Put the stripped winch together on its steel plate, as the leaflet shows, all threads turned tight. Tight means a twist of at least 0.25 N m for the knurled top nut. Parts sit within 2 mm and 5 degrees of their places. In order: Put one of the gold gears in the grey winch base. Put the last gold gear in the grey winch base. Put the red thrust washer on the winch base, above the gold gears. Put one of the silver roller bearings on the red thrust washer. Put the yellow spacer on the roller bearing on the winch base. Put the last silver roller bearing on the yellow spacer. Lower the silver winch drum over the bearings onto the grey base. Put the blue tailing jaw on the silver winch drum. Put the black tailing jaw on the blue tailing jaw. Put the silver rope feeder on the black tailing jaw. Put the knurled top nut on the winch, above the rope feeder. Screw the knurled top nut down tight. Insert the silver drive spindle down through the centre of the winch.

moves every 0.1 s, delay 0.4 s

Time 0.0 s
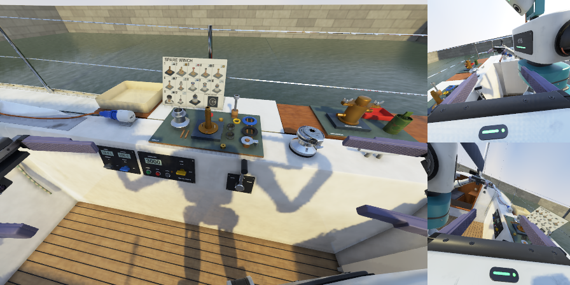C543 R567553285406507533531479593128e612592204 L447549277600507500500504400128e383584213 E490543

hold
B502500496
B507500486
B514500473
B521499460
B527499449
R501500500 L501500501 B531498440
B534498433
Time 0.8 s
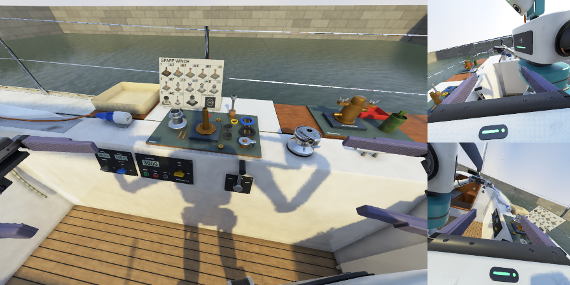C543 R567553285406507533531479593128e612592204 L447549277600507500500504400128e384584214 E490543

L501500501 B536498429
B537498428
B537497429
B535497432
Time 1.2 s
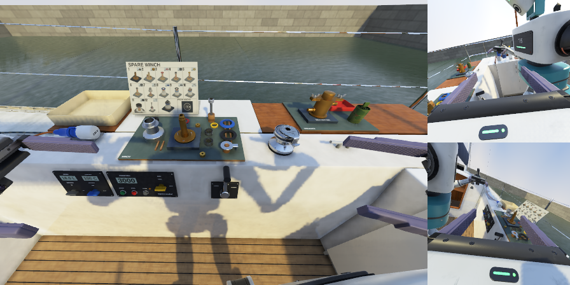C543 R568553285406507534532479593128e613592205 L447549277600507500500504400128e384584208 E490543

B531498439
B526499448
B521499459
B515499471
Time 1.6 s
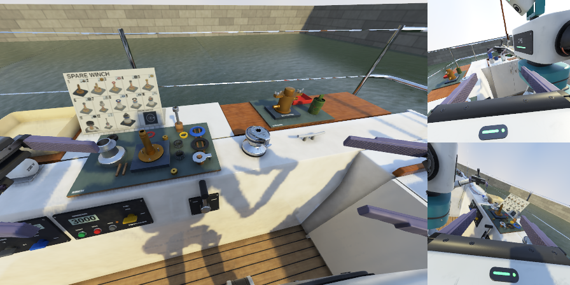C543 R568553285406507534532479593128e613592204 L447549277600507500499504400128e384584208 E490543

R500500500 L500500499 B508500484
R499500500 L499500498
hold
hold
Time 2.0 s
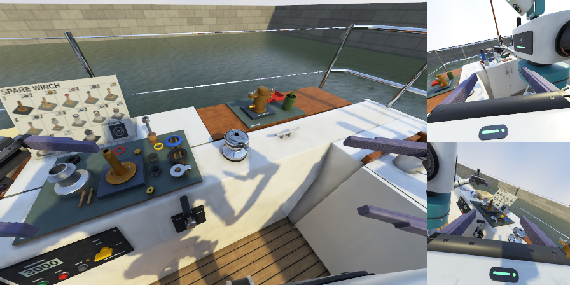C543 R568553285406507534532479593128e612592204 L447549277600507500499504400128e384584211 E490543

hold
hold
E501500
E516499
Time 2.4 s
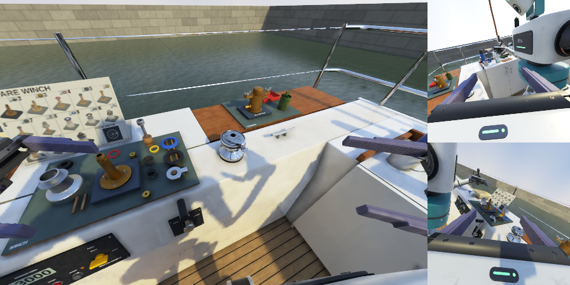C543 R567553285406507533531479593128e612592204 L447549277600507500499504400128e384584213 E490543

E545497
E579495
E606494
E619493
E613493
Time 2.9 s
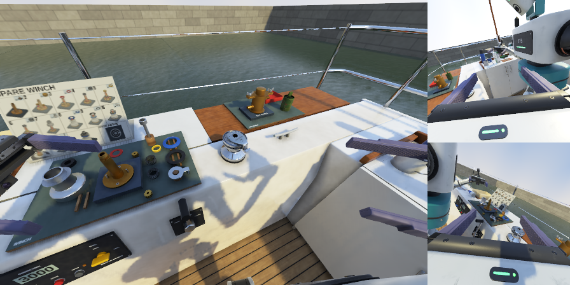C543 R568553284407507535533479592128e612592202 L448549277600507498498504400128e383584215 E491543

E591494
E556496
hold
hold
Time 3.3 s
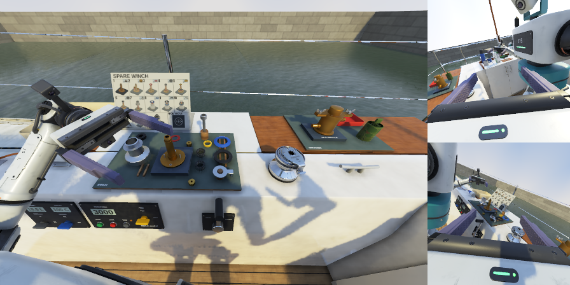C541 R588554248432507573571479567128e590593156 L477549297588507453453504412128e392585270 E518541

hold
hold
hold
hold
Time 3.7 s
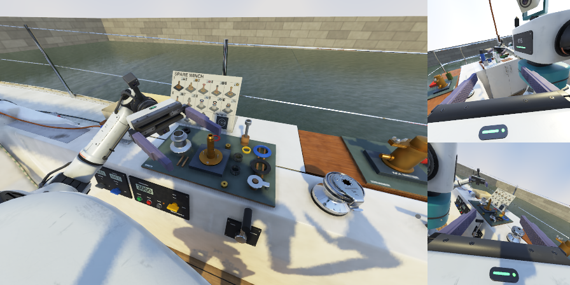C540 R591555226453507588585479548128e570593136 L496550301574507433433504426128e407585297 E533540

hold
L501501500500500501500
L503502500499500503500
L505505501499500506500e505499506
L508508502499500509500e508499509
L511510503498500513500e509496512
L513512504498499516500e510493514
L514514505498497519500e511492516
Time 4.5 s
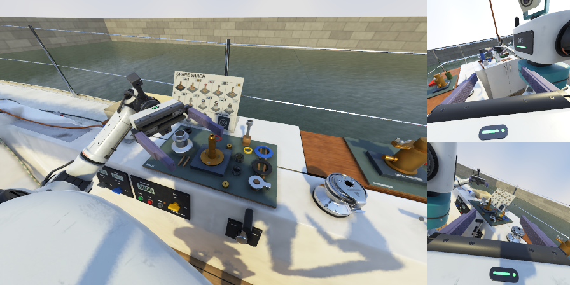C540 R591555226453507588586479547128e569593136 L497550301573508432432502427128e407585298 E533540

L515515507498496522500e513490518
L516516510498494524500e514487519
L516517513499491525500e514485519
L515517517500488526500e514483520
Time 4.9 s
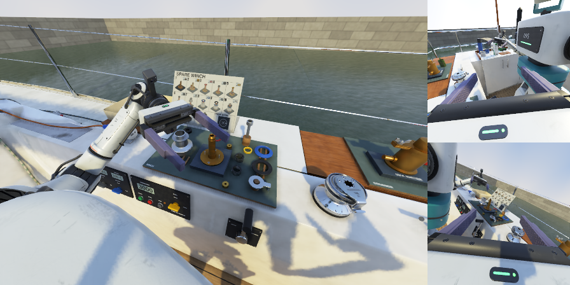C540 R591555226453507588586479547128e569593136 L502555302571520432433487427128e411583303 E533540

L514516521501485527500e514479520
L512515524503481527500e513476519
L509513528504478526500
L506510531505476525500
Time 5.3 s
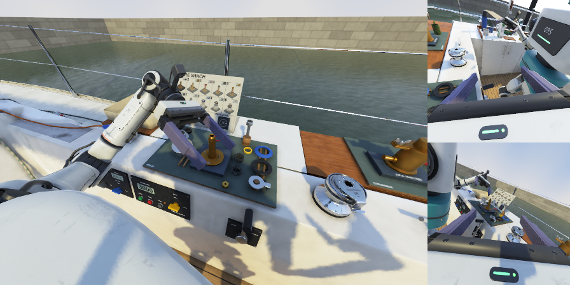C540 R591555226453507588586479547128e569593136 L509562306565543437449463422128e418578311 E533540

L504506534507475522500e512471515
L502503536509474519500e510469513
L499499538510473517500e509469511
L496495538511473514500e509470509
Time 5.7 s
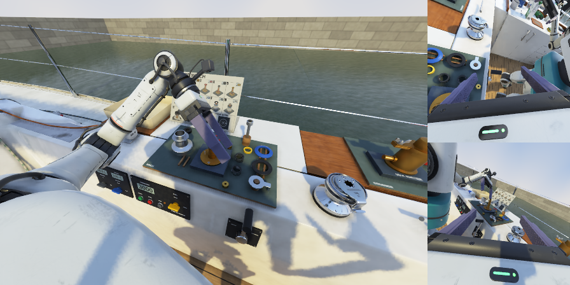C540 R591554226453507588586479547128e569593136 L514569317556570456490453412128e424567320 E533540

L494491537511473511500e505474506
L492488534511474508500e503476504
L491485531511477506500e503478503
L490485528510480505500e502479502
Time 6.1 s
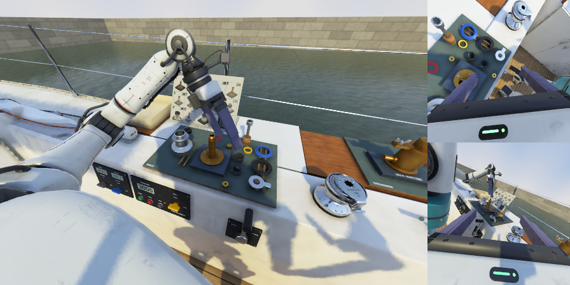C540 R591554226453507588586479547128e570593136 L515570333542590486539468413128e429554326 E533540

L491486524509482503500e501481502
L493487519508485502500e502487501
L494489514506489501500e501489500
L496493508504494500500
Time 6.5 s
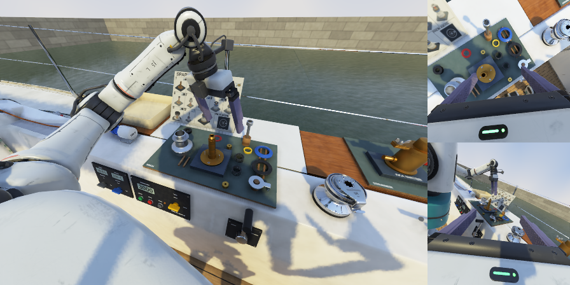C540 R591555226453507588586479547128e569593136 L512566347530595512570487430128e431544328 E533540

L498497504502497500500
hold
hold
hold
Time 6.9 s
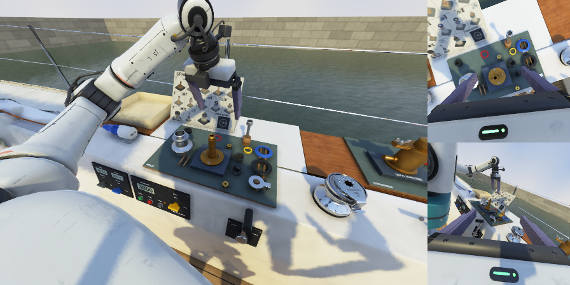C540 R591555226453507588586479547128e569593136 L508559357519593532587499450128e432537329 E533540

L503508503500501500460e496500499
L506517507500502500460e497498499
L509526512499502500460
L512534515499503500460
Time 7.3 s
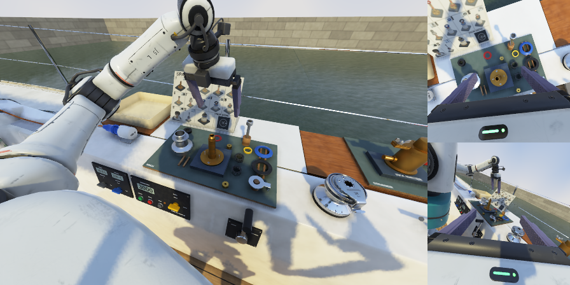C540 R591555226453507588586479547128e569593136 L508558358518592534588500453128e432536328 E533540

L513539517500503500460
L514541517500503501460
L514542517499503501465
L514543517499504500500
